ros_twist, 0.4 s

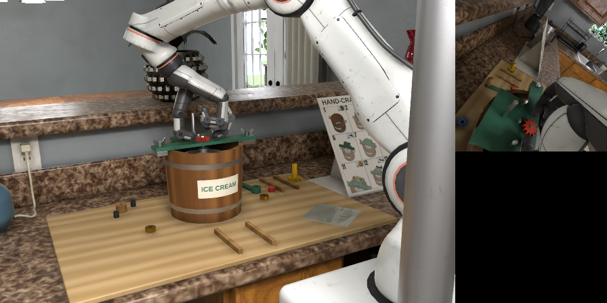R 659 100 195, 1 3 -100, -13 -99 -3, 24, tips 24 35 155, 24 99 157, 9 61 105, -14 57 94, -31 56 84. Base. Camera -346 516 430, 88 -42 -24, -44 -90 -3

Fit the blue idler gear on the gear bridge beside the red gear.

twist: {linear: {x: 0.012, y: -0.007, z: 0.090}, angular: {x: 0.03, y: -0.04, z: 0.25}}
gripper: {position: 0.023}
thumb: {thumb_x: 0.000, thumb_y: 0.000, thumb_z: 0.000}
index: {index_x: 0.000, index_y: -0.003, index_z: -0.002}
middle: {middle_x: 0.000, middle_y: 0.000, middle_z: 0.000}
ring: {ring_x: 0.000, ring_y: 0.000, ring_z: 0.000}
little: {little_x: 0.000, little_y: 0.000, little_z: 0.000}
cmd_vel: {linear: {x: 0.000, y: 0.000}, angular: {z: 0.000}}
